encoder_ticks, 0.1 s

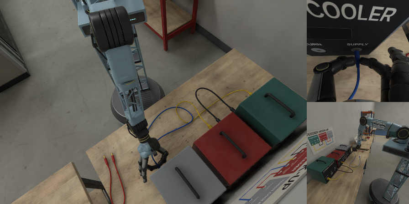R joints -10 73 -7 97 -14 -35 97, 860 93 941, 68 16 -72, 30 -95 7, 7, tips 0 -17 158, 30 95 177, 0 14 162, -30 95 176. Torso joints 835. Base. Camera 1019 143 1952, -47 1 -88, 22 97 -11
1933,2875,1972,3153,1885,1652,3149,7,0,-17,158,30,95,177,0,14,162,-30,95,176,835,0,0,2048

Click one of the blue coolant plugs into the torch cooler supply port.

1932,2880,1973,3137,1886,1659,3150,0,0,-2,149,30,95,177,0,-12,144,-30,94,176,835,0,0,2048
